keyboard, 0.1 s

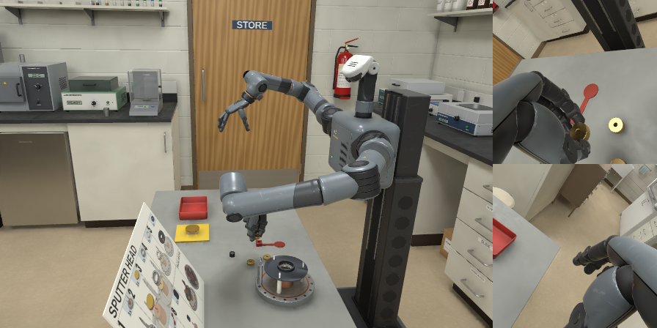R -48 391 1618, -1 100 1, -99 -1 -10, 96, tips 17 -13 122, 29 106 123, 6 107 125, -18 107 121. L 37 591 1034, -1 100 2, -53 1 -85, 15, tips 17 -30 123, 25 -64 125, 6 -60 124, -14 -43 56. Base. Camera 681, 1 33 95, 100 -2 0

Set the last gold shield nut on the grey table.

L> a4 f11 w7 e11 x15
